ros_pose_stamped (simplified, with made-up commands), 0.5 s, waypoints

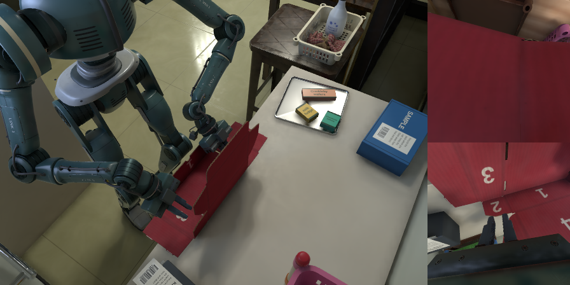R 501 -152 820, 55 30 -78, -25 95 18, 16. L 457 116 738, 72 8 -68, -11 99 0, 2. Base. Camera 866 -389 1734, -41 41 -81, 75 66 -4
right_pose: {position: {x: 0.5009, y: -0.1523, z: 0.8197}, orientation: {x: -0.093, y: 0.939, z: 0.127, w: 0.305}}
right_gripper: {position: 0.0164}
left_pose: {position: {x: 0.4570, y: 0.1161, z: 0.7381}, orientation: {x: -0.053, y: 0.916, z: 0.022, w: 0.397}}
left_gripper: {position: 0.0023}
base: {forward: 0.0000, left: 0.0000, turn_left: 0.000}

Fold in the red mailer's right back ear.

right_pose: {position: {x: 0.5582, y: -0.1680, z: 0.7967}, orientation: {x: -0.101, y: 0.912, z: 0.140, w: 0.372}}
right_gripper: {position: 0.0004}
left_pose: {position: {x: 0.4582, y: 0.1180, z: 0.7243}, orientation: {x: -0.054, y: 0.920, z: 0.021, w: 0.388}}
left_gripper: {position: 0.0000}
base: {forward: 0.0001, left: -0.0001, turn_left: 0.000}
